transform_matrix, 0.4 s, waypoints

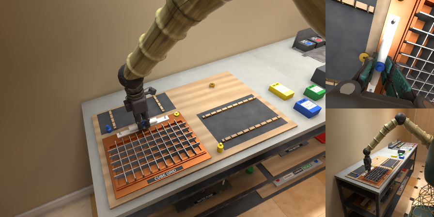R 830 -70 908, -1 0 -100, -93 37 0, 21. Base. Camera 340 217 1490, 57 -47 -68, -69 -71 -9
matrix: -0.373 -0.928 -0.006 0.830 -0.928 0.373 -0.003 -0.070 0.005 0.004 -1.000 0.908; gripper: 0.021
base: 0.000 0.000 0.000

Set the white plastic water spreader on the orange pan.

matrix: -0.373 -0.928 -0.004 0.830 -0.928 0.373 -0.001 -0.070 0.002 0.003 -1.000 0.906; gripper: 0.032
